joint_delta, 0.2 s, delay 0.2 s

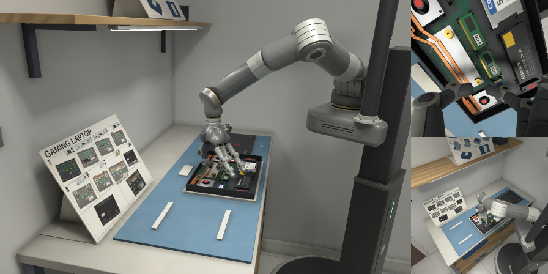R joints -93 64 -57 104 49 69 167, 385 418 69, -6 0 -100, -100 3 6, 23, tips 0 -24 158, 30 125 157, 0 22 160, -30 122 159. Torso joints 873. Base. Camera -390 1315 593, 64 -70 -32, -73 -68 2

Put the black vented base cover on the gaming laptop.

R593491517491467503386501t500500500i500500500m500500501r500503497 B500500500
